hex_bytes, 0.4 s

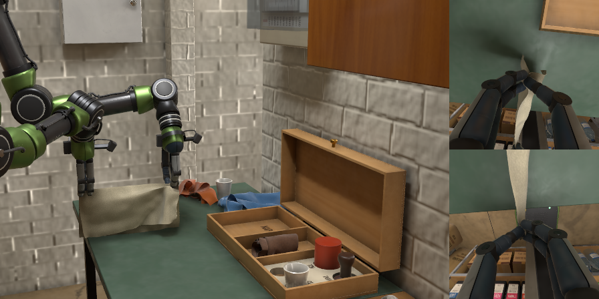R -360 443 1453, -1 100 4, 36 4 -93, 0, tips 0 -8 145, 12 3 146, -12 2 147. L -142 444 1537, -2 100 4, 35 5 -93, 0, tips 0 8 145, 12 -3 147, -12 -3 147. Base. Camera 586, 0 23 97, 100 0 0

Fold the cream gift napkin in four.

8039868F198F8057FCFFF80080080080080080080080080080498A8F19587FB802FFF800800800800800800800800800800800800
